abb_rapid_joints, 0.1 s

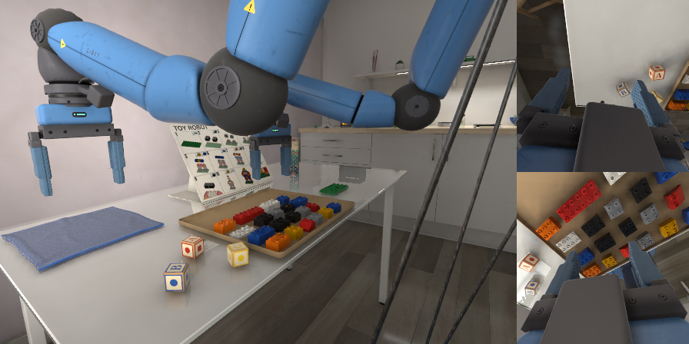R joints -26 13 97 0 -110 44, 463 -31 141, 0 0 -100, -31 -95 0, 74. L joints 20 19 96 0 -115 -20, 509 372 183, 0 0 -100, 0 -100 0, 94. Torso joints 714. Base. Camera -17 484 276, 70 -69 -19, -70 -71 -3
T_ROB_R: MoveAbsJ [-25.8,12.5,97.2,-0.1,-109.9,43.8], vmax, fine, tool0;
T_ROB_R: g_MoveTo 74.2;
T_ROB_L: MoveAbsJ [20.1,18.9,95.8,0.0,-114.7,-20.1], vmax, fine, tool0;
T_ROB_L: g_MoveTo 94.0;
Set_torso [714.5];
Set_base [0.0,0.0,0.0];

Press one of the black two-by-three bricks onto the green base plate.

T_ROB_R: MoveAbsJ [-26.1,12.7,92.9,0.0,-105.8,61.0], vmax, fine, tool0;
T_ROB_R: g_MoveTo 41.1;
